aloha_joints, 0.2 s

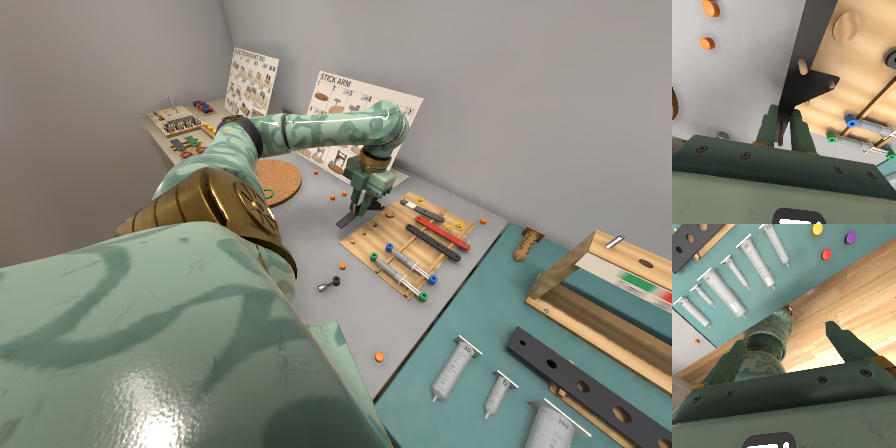R joints 126 58 -75 134 -106 132 -146, 347 -222 256, 0 0 -100, 0 -100 0, 110. L joints 38 80 -22 114 137 -135 -79, 388 445 72, -20 2 -98, 38 -92 -10, 19. Torso joints 205. Base. Head 66 46. Camera 160 74 459, 28 64 -72, 91 -41 0
[0.671, 1.392, -0.388, 1.981, 2.398, -2.362, -1.374, 0.17, 2.197, 1.010, -1.313, 2.344, -1.853, 2.299, -2.550, 1.00, 0.205, 0.000, 0.000, 0.000, 1.151, 0.800]

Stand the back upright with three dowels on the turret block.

[0.686, 1.530, -0.427, 2.095, 2.350, -2.415, -1.191, 0.00, 2.197, 1.011, -1.313, 2.344, -1.852, 2.299, -2.550, 1.00, 0.205, 0.000, 0.000, 0.000, 1.151, 0.800]
